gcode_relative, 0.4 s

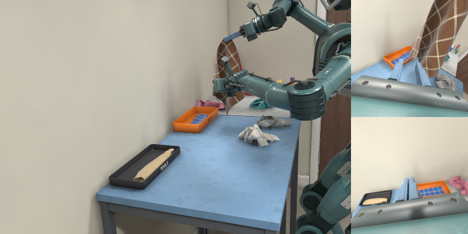R 496 22 409, 94 4 -35, 5 -100 1, 2. L 496 138 231, 57 -77 -28, -81 -59 -1, 32. Base. Camera 125 1398 499, 40 -87 -28, -92 -40 -7

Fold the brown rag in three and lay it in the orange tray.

T1 G91 G1 X0.0 Y0.0 Z0.0 A0.0 B0.0 C0.0 S0.0
